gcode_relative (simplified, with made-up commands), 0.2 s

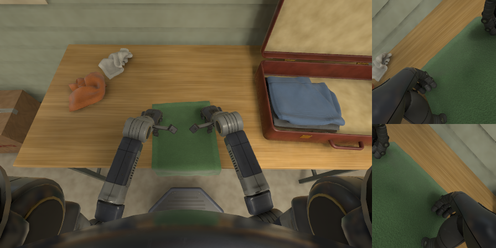R 440 -89 819, 0 0 -100, 97 23 0, 56, tips 15 11 125, 21 82 125, 4 82 125, -13 83 122, -28 85 110. L 427 122 818, 0 0 -100, -100 7 0, 56, tips 15 -11 124, 21 -82 125, 4 -82 125, -13 -84 122, -28 -85 110. Base. Head 0 63. Camera 94 0 1497, 45 0 -89, 0 -100 0

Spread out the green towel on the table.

T1 G91 G1 X10.9 Y0.3 Z-0.5 A0.0 B0.0 C-0.4 S56.2
T2 G91 G1 X12.2 Y-0.2 Z-0.2 A0.0 B0.0 C-0.4 S56.1
